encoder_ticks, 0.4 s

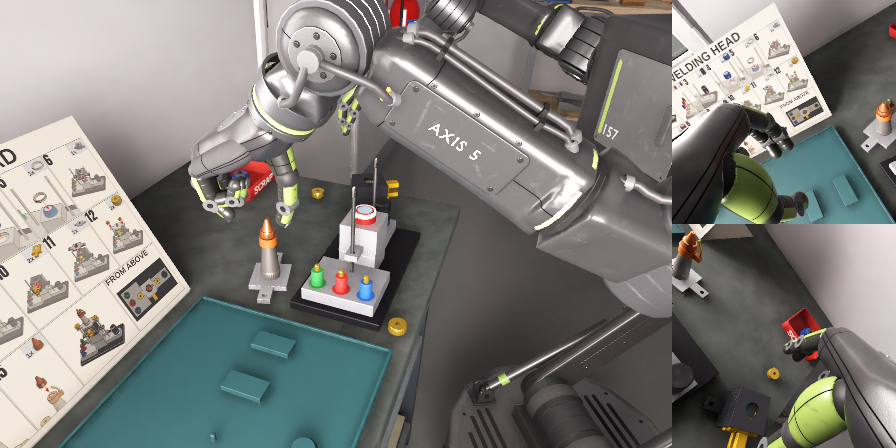R joints 119 56 -106 130 -109 85 -97, 426 -218 181, -3 -7 -100, 99 -17 -1, 96, tips 15 -13 123, 24 106 124, 7 106 125, -10 40 66, -21 39 60. L joints 87 26 -52 59 77 -82 1, 644 152 245, -9 -16 -98, -87 50 0, 44, tips 15 -17 124, 24 -76 125, 6 -76 126, -10 -41 66, -21 -39 59. Torso joints 325. Base. Camera 632 605 507, -13 -84 -53, -99 15 1
3406,2684,839,3529,809,3017,940,96,15,-13,123,24,106,124,7,106,125,-10,40,66,-21,39,60,3040,2344,1453,2715,2930,1116,2062,44,15,-17,124,24,-76,125,6,-76,126,-10,-41,66,-21,-39,59,325,0,0,2048

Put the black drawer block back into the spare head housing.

3311,2840,750,3583,641,2832,838,95,15,-13,123,23,105,124,7,107,125,-10,40,65,-21,39,60,3042,2342,1452,2711,2930,1115,2061,44,15,-16,125,24,-76,125,6,-76,126,-10,-41,66,-21,-39,59,324,0,0,2048
